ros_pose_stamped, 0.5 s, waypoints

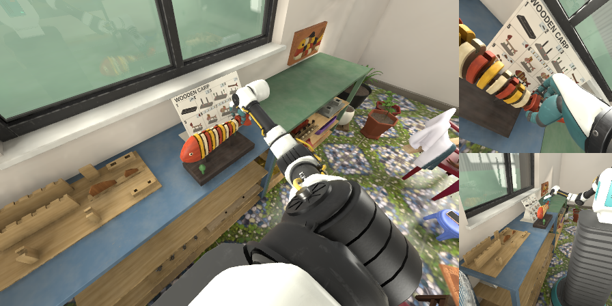R 525 -560 188, 0 -15 -99, 100 0 0, 23, tips 15 19 124, 15 69 125, 7 45 63, -10 42 56, -22 42 51. Base. Head -43 49. Camera 49 -59 740, 48 -44 -76, -68 -73 0
pose: {position: {x: 0.5255, y: -0.5605, z: 0.1882}, orientation: {x: 0.706, y: 0.704, z: -0.054, w: 0.052}}
gripper: {position: 0.0226}
thumb: {thumb_x: 0.0153, thumb_y: 0.0194, thumb_z: 0.1243}
index: {index_x: 0.0154, index_y: 0.0692, index_z: 0.1253}
middle: {middle_x: 0.0067, middle_y: 0.0449, middle_z: 0.0626}
ring: {ring_x: -0.0104, ring_y: 0.0422, ring_z: 0.0559}
little: {little_x: -0.0221, little_y: 0.0423, little_z: 0.0507}
base: {forward: 0.0000, left: 0.0000, turn_left: 0.000}
head: {pan: -0.750, tilt: 0.855}

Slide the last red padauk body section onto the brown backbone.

pose: {position: {x: 0.5251, y: -0.5591, z: 0.1805}, orientation: {x: 0.706, y: 0.704, z: -0.054, w: 0.052}}
gripper: {position: 0.0074}
thumb: {thumb_x: 0.0160, thumb_y: 0.0309, thumb_z: 0.1222}
index: {index_x: 0.0168, index_y: 0.0577, index_z: 0.1224}
middle: {middle_x: 0.0067, middle_y: 0.0450, middle_z: 0.0625}
ring: {ring_x: -0.0106, ring_y: 0.0425, ring_z: 0.0558}
little: {little_x: -0.0217, little_y: 0.0423, little_z: 0.0506}
base: {forward: -0.0002, left: -0.0002, turn_left: 0.000}
